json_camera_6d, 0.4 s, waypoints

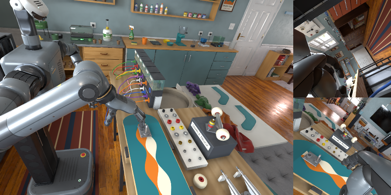R -81 90 555, -12 82 56, 97 -2 24, 96, tips 17 -13 122, 29 106 123, 6 107 125, -18 107 121. L -333 55 1070, 75 53 -38, 59 -29 75, 7, tips 17 -30 108, 25 -63 109, 6 -44 75, -13 -40 67. Base. Camera 1570, 12 -82 -56
{"right": {"position": [-0.081, 0.090, 0.555], "rotation": [-0.208, -0.571, 0.794, 0.971, -0.020, 0.240], "gripper": 0.096, "thumb": [0.017, -0.013, 0.122], "index": [0.029, 0.106, 0.123], "middle": [0.006, 0.107, 0.125], "ring": [-0.018, 0.107, 0.121]}, "left": {"position": [-0.333, 0.055, 1.070], "rotation": [-0.289, 0.793, 0.537, 0.591, -0.293, 0.751], "gripper": 0.007, "thumb": [0.017, -0.030, 0.108], "index": [0.025, -0.063, 0.109], "middle": [0.006, -0.044, 0.075], "ring": [-0.013, -0.040, 0.067]}, "base": [0.000, 0.000, 0.000]}

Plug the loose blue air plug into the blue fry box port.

{"right": {"position": [-0.081, 0.090, 0.555], "rotation": [-0.208, -0.570, 0.795, 0.971, -0.020, 0.240], "gripper": 0.096, "thumb": [0.017, -0.013, 0.122], "index": [0.029, 0.106, 0.124], "middle": [0.006, 0.107, 0.125], "ring": [-0.018, 0.107, 0.121]}, "left": {"position": [-0.355, 0.128, 1.127], "rotation": [-0.426, 0.881, 0.206, 0.173, -0.144, 0.974], "gripper": 0.007, "thumb": [0.017, -0.030, 0.108], "index": [0.026, -0.063, 0.109], "middle": [0.006, -0.043, 0.074], "ring": [-0.013, -0.040, 0.067]}, "base": [0.000, 0.000, 0.000]}
